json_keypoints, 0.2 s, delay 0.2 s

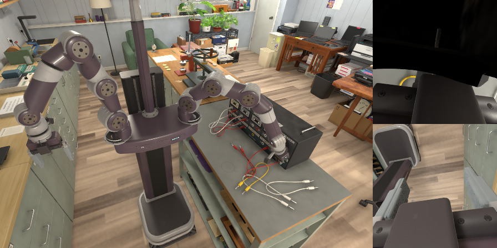R 150 -434 303, 0 0 -100, 0 -100 0, 94. L 361 616 50, -1 44 -90, 100 3 0, 12. Base. Camera 830 -155 889, -73 31 -62, 39 92 0
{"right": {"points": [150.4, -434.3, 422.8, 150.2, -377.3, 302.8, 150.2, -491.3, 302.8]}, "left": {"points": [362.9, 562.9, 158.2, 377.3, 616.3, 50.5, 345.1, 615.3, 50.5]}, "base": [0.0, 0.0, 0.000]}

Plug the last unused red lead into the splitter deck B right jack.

{"right": {"points": [150.3, -434.6, 422.7, 150.1, -377.6, 302.7, 150.1, -491.6, 302.7]}, "left": {"points": [361.9, 561.2, 157.1, 383.7, 614.8, 49.3, 336.5, 613.3, 49.4]}, "base": [0.0, -0.4, -0.001]}
